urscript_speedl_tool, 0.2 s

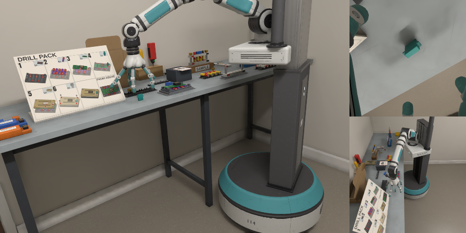R -204 286 1266, 0 100 0, 55 0 -83, 145, tips 0 -81 148, 112 -36 130, 47 65 147, -47 65 147, -113 -37 129. Base. Camera 1183, -3 34 94, 100 8 0

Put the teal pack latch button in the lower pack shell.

speedl(in_tool([-0.042, -0.017, 0.044, 0.00, 0.00, 0.00]), a=5)
rq_move(47)
set_thumb([0.000, -0.012, 0.001])
set_index([0.000, 0.000, 0.000])
set_middle([-0.009, -0.015, -0.003])
set_ring([0.008, -0.010, -0.002])
set_little([0.000, 0.000, 0.000])
set_base([0.000, 0.000, 0.00])
